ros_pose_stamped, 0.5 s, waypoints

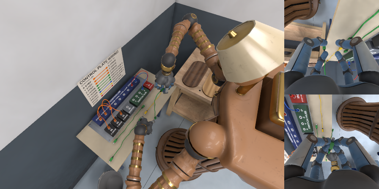R 403 -71 371, -1 0 -100, -64 77 0, 13, tips 0 -15 175, 15 9 175, 2 17 175, -13 -8 174. L 421 128 79, 9 -50 -86, 59 72 -36, 43, tips 0 31 179, 31 -1 179, 0 -31 179, -31 0 179. Base. Camera 230 510 1221, 28 -46 -84, -86 -50 -1
right_pose: {position: {x: 0.4030, y: -0.0713, z: 0.3711}, orientation: {x: 0.340, y: -0.940, z: -0.002, w: 0.002}}
right_gripper: {position: 0.0125}
right_thumb: {thumb_x: 0.0000, thumb_y: -0.0153, thumb_z: 0.1754}
right_index: {index_x: 0.0147, index_y: 0.0087, index_z: 0.1752}
right_middle: {middle_x: 0.0015, middle_y: 0.0168, middle_z: 0.1746}
right_ring: {ring_x: -0.0125, ring_y: -0.0077, ring_z: 0.1737}
left_pose: {position: {x: 0.4212, y: 0.1284, z: 0.0790}, orientation: {x: 0.291, y: 0.921, z: -0.232, w: 0.120}}
left_gripper: {position: 0.0426}
left_thumb: {thumb_x: 0.0000, thumb_y: 0.0310, thumb_z: 0.1788}
left_index: {index_x: 0.0314, index_y: -0.0005, index_z: 0.1791}
left_middle: {middle_x: -0.0001, middle_y: -0.0312, middle_z: 0.1789}
left_ring: {ring_x: -0.0311, ring_y: -0.0005, ring_z: 0.1785}
base: {forward: 0.0000, left: 0.0000, turn_left: 0.000}

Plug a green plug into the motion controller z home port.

right_pose: {position: {x: 0.4031, y: -0.0712, z: 0.3712}, orientation: {x: 0.340, y: -0.940, z: -0.002, w: 0.002}}
right_gripper: {position: 0.0000}
right_thumb: {thumb_x: 0.0060, thumb_y: 0.0127, thumb_z: 0.1534}
right_index: {index_x: -0.0210, index_y: -0.0195, index_z: 0.1443}
right_middle: {middle_x: -0.0133, middle_y: -0.0192, middle_z: 0.1446}
right_ring: {ring_x: 0.0168, ring_y: 0.0204, ring_z: 0.1496}
left_pose: {position: {x: 0.4212, y: 0.1283, z: 0.0790}, orientation: {x: 0.291, y: 0.921, z: -0.231, w: 0.120}}
left_gripper: {position: 0.0427}
left_thumb: {thumb_x: 0.0000, thumb_y: 0.0317, thumb_z: 0.1781}
left_index: {index_x: 0.0313, index_y: -0.0005, index_z: 0.1792}
left_middle: {middle_x: 0.0000, middle_y: -0.0311, middle_z: 0.1789}
left_ring: {ring_x: -0.0317, ring_y: -0.0005, ring_z: 0.1787}
base: {forward: -0.0001, left: -0.0001, turn_left: 0.000}
